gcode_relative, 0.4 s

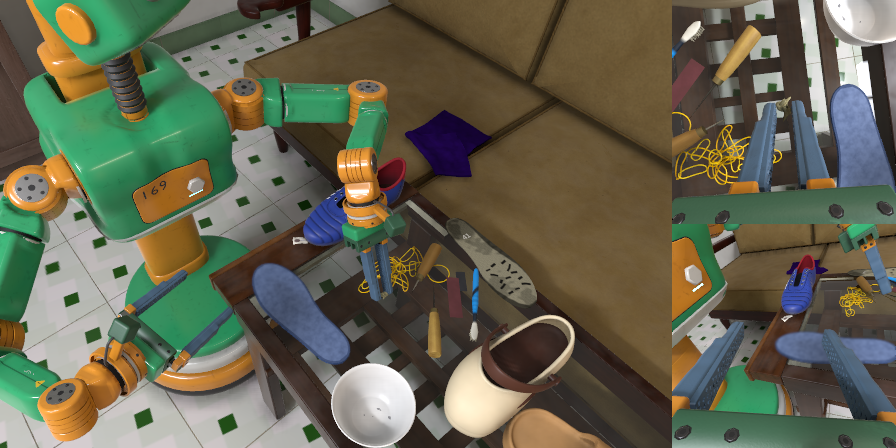R 319 -59 625, -36 89 -27, 92 29 -28, 80. L 438 202 542, 45 -9 -89, -4 -100 8, 15. Camera 755 -148 1273, -50 40 -77, 61 79 1

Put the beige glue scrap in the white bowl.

T2 G91 G1 X44.7 Y-62.0 Z-0.3 A2.2 B-9.1 C-13.0 S12.8
